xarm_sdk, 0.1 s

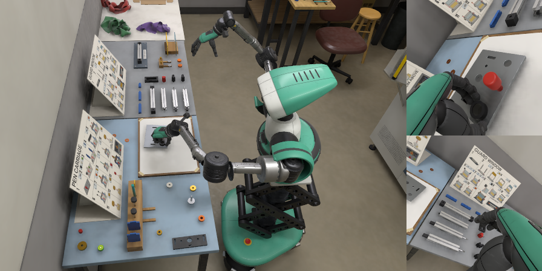R 404 -459 329, 0 1 -100, 100 0 0, 96, tips 15 -12 123, 21 106 124, 4 106 125, -13 107 122, -28 104 102. L 598 -100 27, 2 -2 -100, -88 47 -3, 37, tips 15 -21 124, 23 -74 126, 6 -73 125, -10 -42 57, -22 -41 52. Base. Camera 455 1008 1286, -4 -68 -73, -100 -1 6
right.set_servo_cartesian([403.8, -459.1, 328.8, -179.7, -0.4, 90.0])
right.set_gripper_position(850)
right.move_thumb(15.0, -12.0, 123.1)
right.move_index(21.1, 105.7, 124.2)
right.move_middle(3.9, 106.3, 125.3)
right.move_ring(-12.5, 106.7, 121.6)
right.move_little(-28.1, 104.4, 102.2)
left.set_servo_cartesian([598.3, -99.6, 27.1, -178.5, -0.4, -118.2])
left.set_gripper_position(328)
left.move_thumb(15.0, -21.3, 124.0)
left.move_index(23.4, -74.0, 125.7)
left.move_middle(6.2, -72.7, 125.0)
left.move_ring(-9.9, -42.3, 57.0)
left.move_little(-22.0, -40.7, 52.5)
base.move(0.0, 0.0, 0.0)

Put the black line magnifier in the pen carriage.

left.set_servo_cartesian([598.5, -99.5, 26.7, -178.4, -0.4, -118.2])
left.set_gripper_position(374)
left.move_thumb(15.0, -16.3, 124.0)
left.move_index(23.9, -74.7, 125.6)
left.move_middle(6.1, -73.7, 124.9)
left.move_ring(-9.9, -41.3, 61.0)
left.move_little(-21.0, -39.7, 58.5)
